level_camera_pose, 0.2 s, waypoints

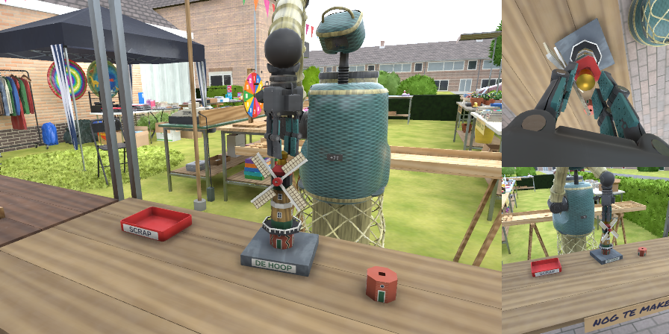R 75 152 767, 0 100 -1, 90 1 45, 35. Camera 437, -1 25 97, 100 2 0
R519538442500600499590501545035

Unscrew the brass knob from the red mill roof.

R518538442500600499590501545015
